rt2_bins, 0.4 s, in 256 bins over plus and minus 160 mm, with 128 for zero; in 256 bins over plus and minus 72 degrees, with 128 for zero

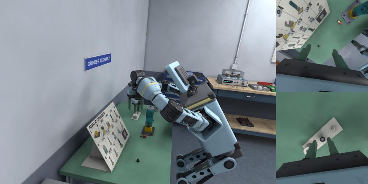R 608 -233 53, 0 0 -100, -51 -86 0, 34. L 521 311 314, -1 1 -100, -87 -49 0, 72. Base. Camera 328 1366 755, 17 -94 -30, -98 -19 7

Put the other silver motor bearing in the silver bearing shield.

0 126 128 112 128 128 128 176 128 128 128 128 128 128 87 128 128 128
